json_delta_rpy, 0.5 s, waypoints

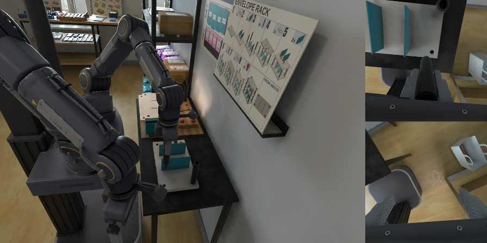R 209 -452 241, 0 0 -100, -33 -95 0, 110. L 348 -191 226, 0 0 -100, 2 -100 0, 24. Base. Camera 250 -751 772, 21 78 -59, 98 -19 9

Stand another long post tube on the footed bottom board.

{"right": {"position": {"x": 0.2, "y": 0.2, "z": -0.1}}, "left": {"position": {"x": -7.6, "y": -23.0, "z": -42.6}, "rotation": {"roll": -0.3, "pitch": -0.1, "yaw": 0.0}, "grip": 0.00}, "base": {"forward": -0.1, "left": 0.1, "turn_left": 0.0}}
